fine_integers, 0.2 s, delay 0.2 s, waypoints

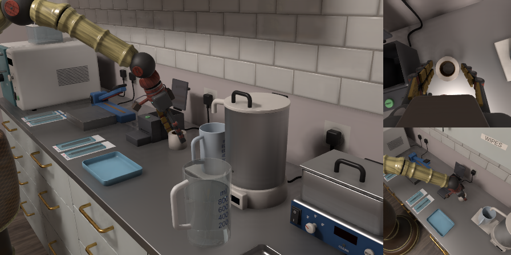R 117 -808 52, 24 -31 -92, -86 -51 -5, 79. Camera -1098 -1046 519, 93 14 -34, 14 -99 -4
11704,-80766,5178,25457,-14647,5573,7889

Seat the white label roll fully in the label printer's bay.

11689,-80766,5778,25342,-17405,2172,7890
